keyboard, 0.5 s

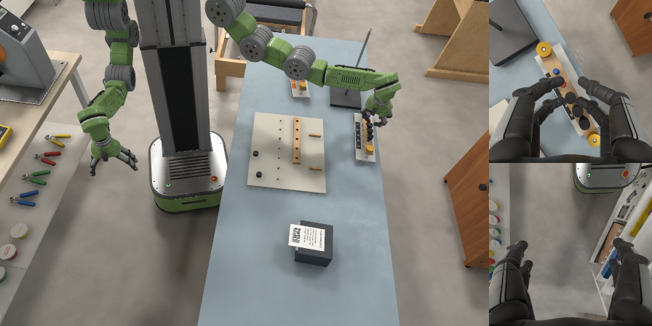R -423 1081 735, 0 100 0, 98 0 19, 126, tips 18 -74 147, 18 74 147, -18 74 147, -18 -74 147. L 569 1027 967, 22 94 27, 78 0 -63, 19, tips 18 18 146, 18 -17 145, -18 -17 146, -18 18 146. Base. Camera 1143, 4 82 58, 100 -5 0

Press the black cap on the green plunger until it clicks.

L> x9 thumb 0 -6 1 index 0 5 1 middle 0 5 1 ring 0 -5 2
